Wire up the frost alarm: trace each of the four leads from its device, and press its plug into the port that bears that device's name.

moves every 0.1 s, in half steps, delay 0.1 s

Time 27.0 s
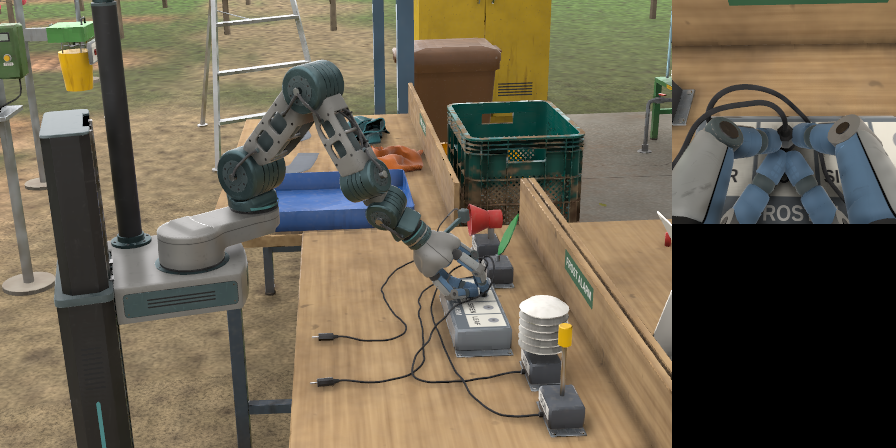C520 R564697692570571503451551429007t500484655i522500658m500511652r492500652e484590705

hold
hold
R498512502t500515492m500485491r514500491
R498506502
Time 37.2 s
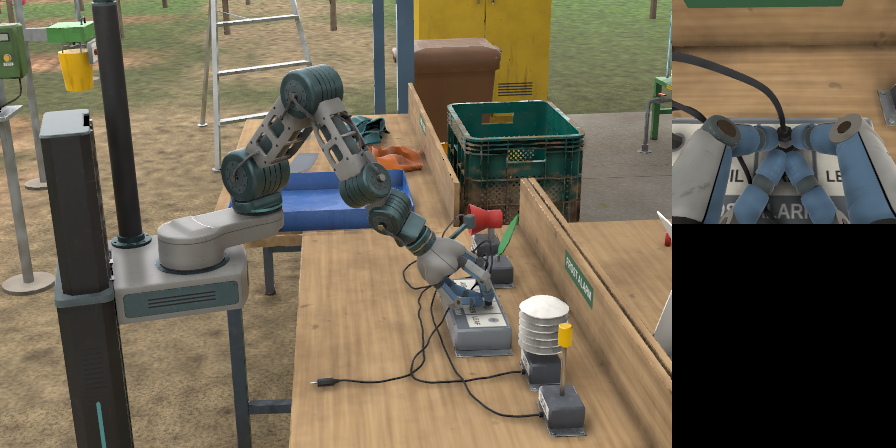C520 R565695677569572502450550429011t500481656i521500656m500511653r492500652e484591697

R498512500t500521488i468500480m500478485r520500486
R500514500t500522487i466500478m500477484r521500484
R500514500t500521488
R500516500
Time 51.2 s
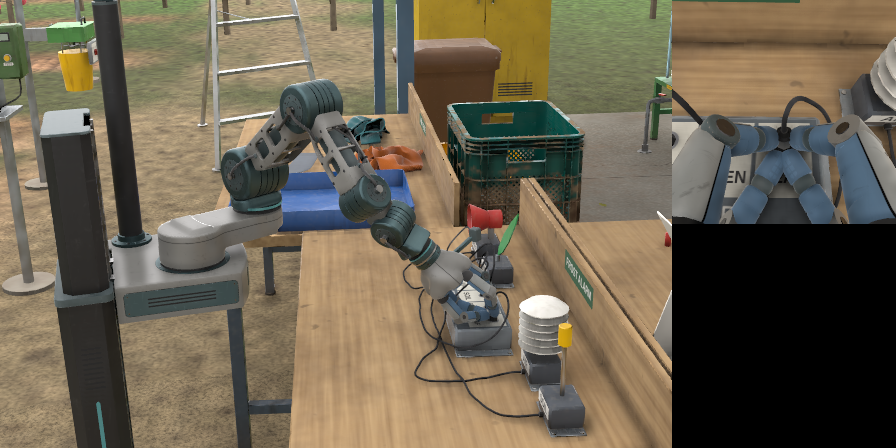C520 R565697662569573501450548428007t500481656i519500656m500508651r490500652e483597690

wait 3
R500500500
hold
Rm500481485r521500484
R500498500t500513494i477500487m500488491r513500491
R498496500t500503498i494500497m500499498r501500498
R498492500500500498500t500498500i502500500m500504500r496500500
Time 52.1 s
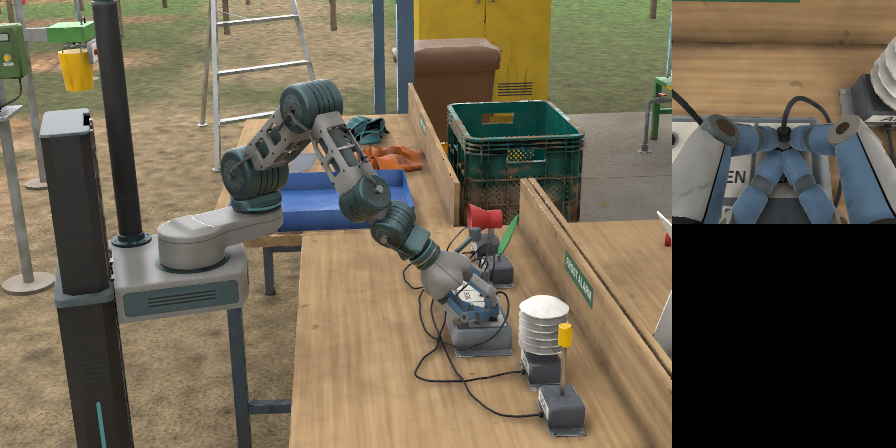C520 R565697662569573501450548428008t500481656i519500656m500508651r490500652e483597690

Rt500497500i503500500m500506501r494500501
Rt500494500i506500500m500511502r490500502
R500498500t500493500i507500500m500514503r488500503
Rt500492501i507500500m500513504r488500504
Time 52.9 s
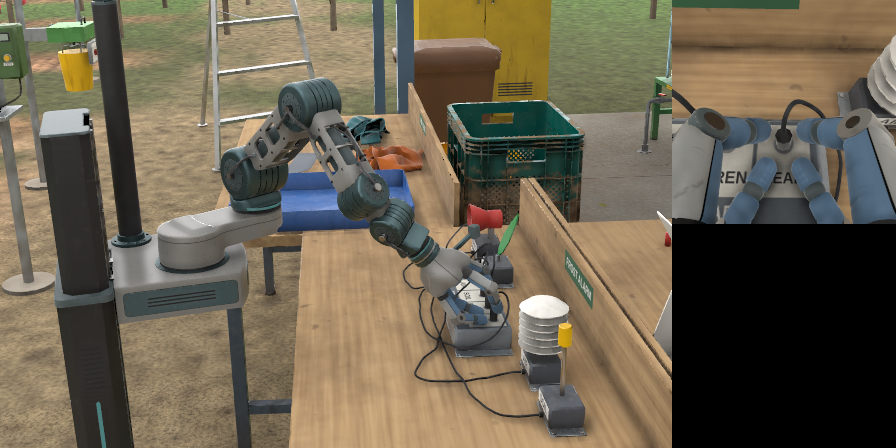C520 R565695662570572501451548428034t500471657i529500657m500524655r476500655e482596690

R490496500m500508503r491500504
R484494501t500491501i509500500m500517503r482500503
R476488501t500489501i511500500m500519502r479500502
R464482502t500491500m500518501r480500501
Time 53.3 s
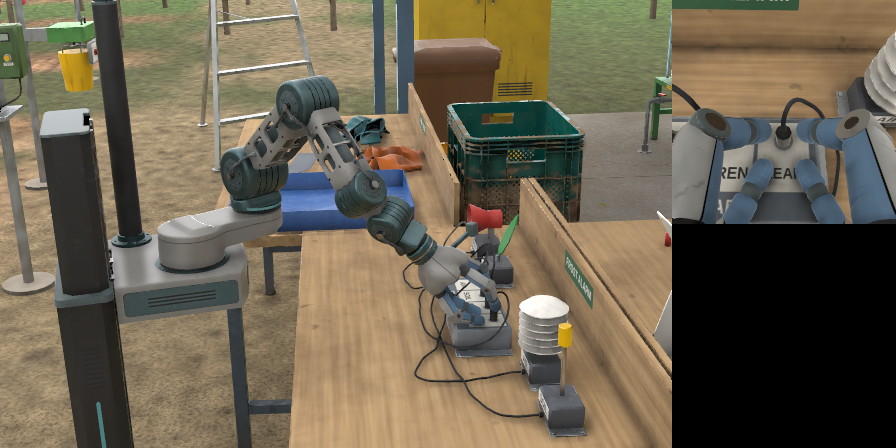C520 R564693662569572501451548428042t500470657i530500658m500531658r470500658e481595690

R444468500m500513500r485500500
R430452499m500501499r494500499
R426440499500500500500m500494499r505500499
R432438499m500492499r509500499
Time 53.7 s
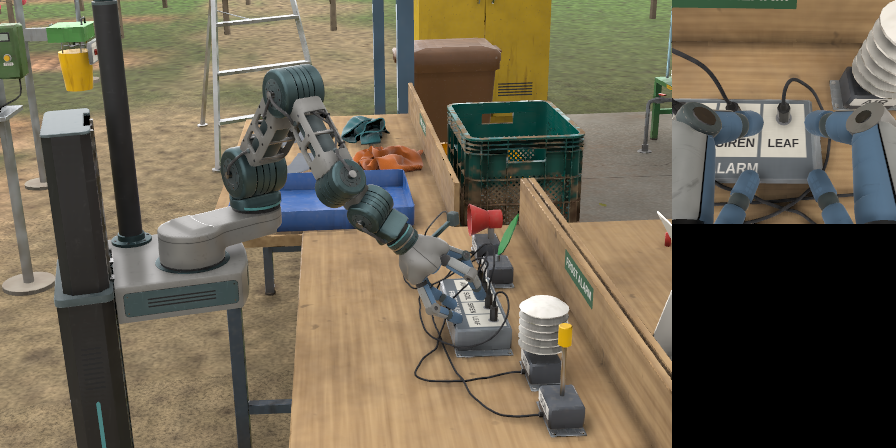C520 R553686662569572500450548428068t500461657i539500658m500548659r451500659e473589694

R444444498r509500499
R456452498
R466460499
R476472499
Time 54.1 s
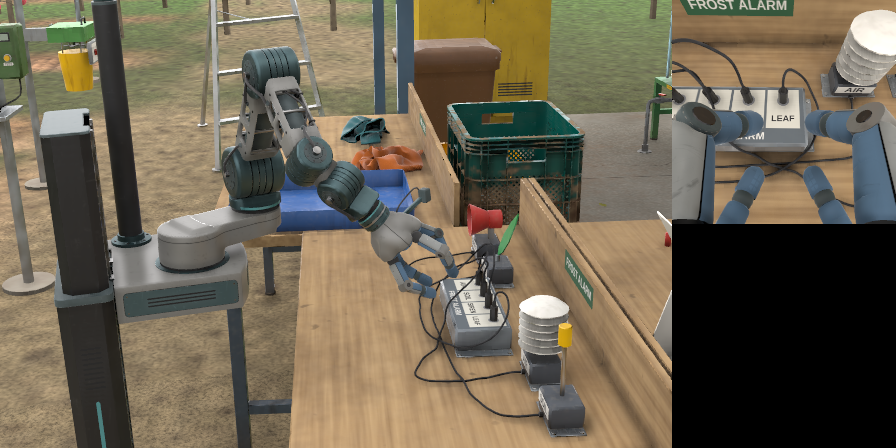C520 R541675662570572500450548428060t500461657i539500658m500540658r459500657e463581700

R488486501
hold
R500500500
hold
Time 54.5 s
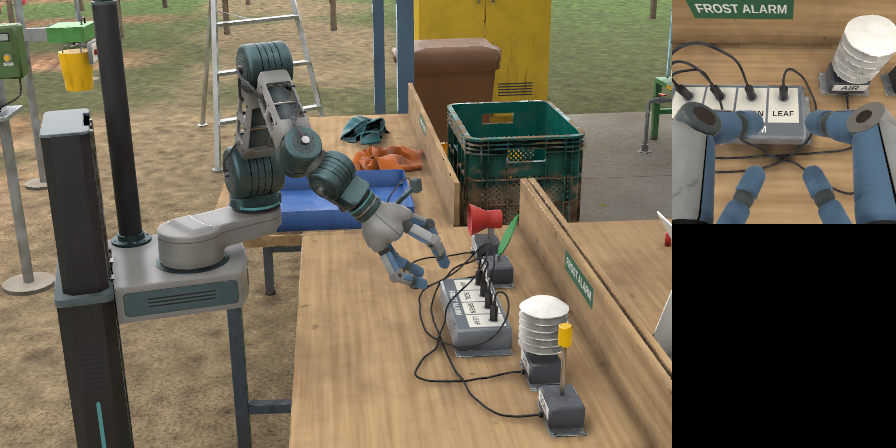C520 R538671662569572501450548428060t500461657i539500658m500540658r460500657e460579703

hold
hold
hold
hold
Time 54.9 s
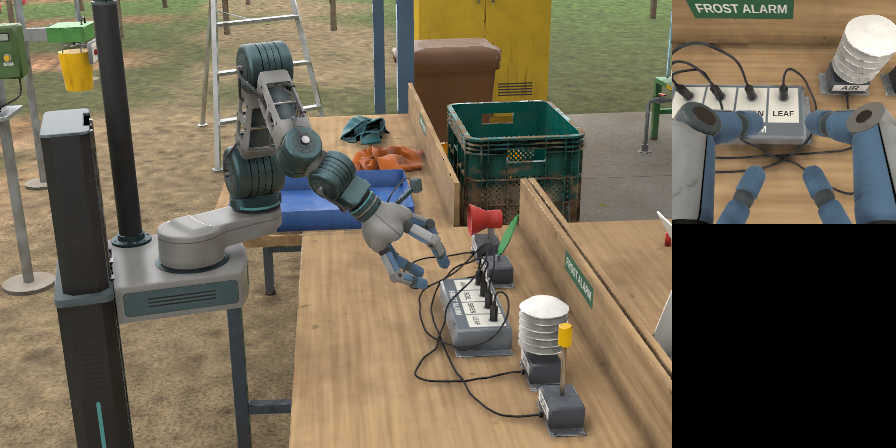C520 R538671662569572501450548428060t500461657i539500658m500540658r460500657e461579703

hold
hold
hold
hold
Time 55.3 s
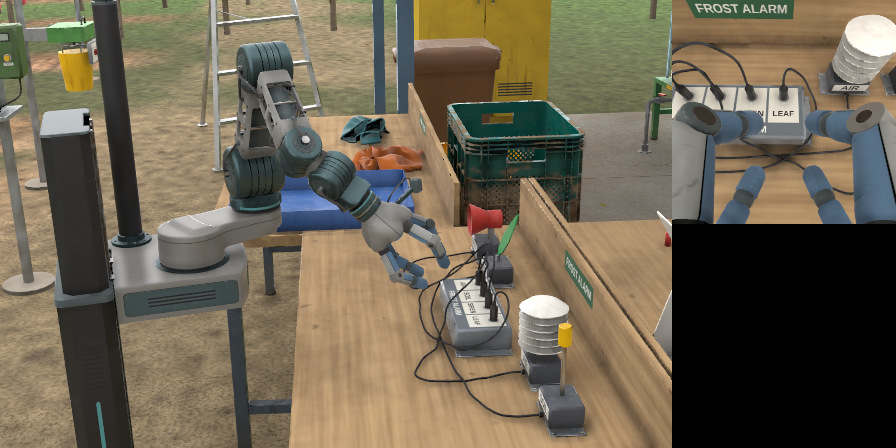C520 R538671662569572501450548428060t500461657i539500658m500540658r460500657e461579703

done
